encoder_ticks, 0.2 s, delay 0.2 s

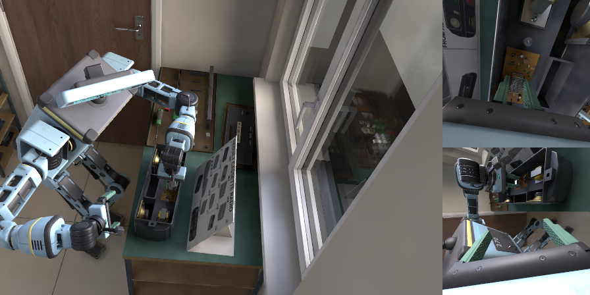R joints 109 89 -67 110 149 -80 -3, 394 -327 232, -5 85 -52, 37 -47 -80, 108. L joints 120 5 -87 86 -92 92 6, 489 -50 77, 0 -1 -100, -97 -26 0, 27. Torso joints 333. Base. Camera 877 -946 1461, -15 65 -75, 92 36 13
3288,3064,1285,3299,3742,1136,2018,108,3411,2102,1055,3024,997,3095,2117,27,333,0,0,2048

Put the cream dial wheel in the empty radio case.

3288,3064,1285,3299,3742,1136,2019,108,3453,2124,1092,3047,1037,3138,2133,27,333,0,0,2048
